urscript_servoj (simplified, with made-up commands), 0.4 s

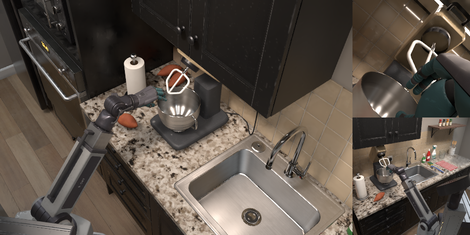R joints 37 133 57 -10 -61 8, 519 -370 1163, 41 -41 -81, 57 -58 58, 38, tips 15 21 122, 21 74 123, 4 74 123, -13 75 120, -28 76 107. Torso joints 393. Camera -648 -612 2321, 68 9 -73, 14 -99 0
servoj([0.6379, 2.3251, 0.057, -0.1705, -1.0689, 0.1342])
rq_move(150)
set_thumb([0.015, 0.021, 0.122])
set_index([0.021, 0.074, 0.123])
set_middle([0.004, 0.074, 0.123])
set_ring([-0.013, 0.075, 0.120])
set_little([-0.028, 0.076, 0.107])
set_torso([0.393])

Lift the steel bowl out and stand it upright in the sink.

servoj([0.6442, 2.2967, 0.069, -0.1452, -1.1966, 0.1255])
rq_move(151)
set_ring([-0.013, 0.075, 0.119])
set_little([-0.028, 0.076, 0.108])
